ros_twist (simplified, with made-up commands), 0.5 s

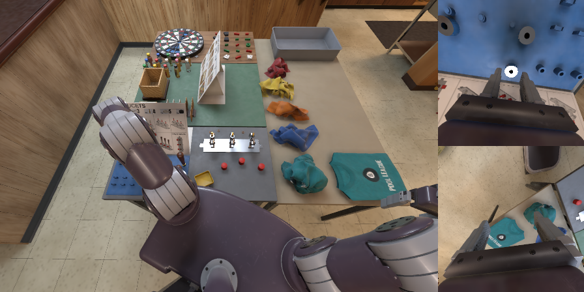R 322 -432 360, 0 0 -100, 0 100 0, 94. L 228 556 48, 0 1 -100, -41 91 1, 41. Base. Head 25 60. Camera 2 28 918, 45 21 -87, 42 -91 0

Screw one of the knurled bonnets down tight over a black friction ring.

right_twist: {linear: {x: 0.000, y: 0.001, z: 0.000}, angular: {x: 0.00, y: 0.00, z: 0.00}}
right_gripper: {position: 0.094}
left_twist: {linear: {x: -0.002, y: 0.000, z: -0.060}, angular: {x: 0.00, y: -0.01, z: 0.00}}
left_gripper: {position: 0.041}
cmd_vel: {linear: {x: 0.000, y: 0.000}, angular: {z: 0.000}}
head: {pan: 0.00, tilt: 0.00}
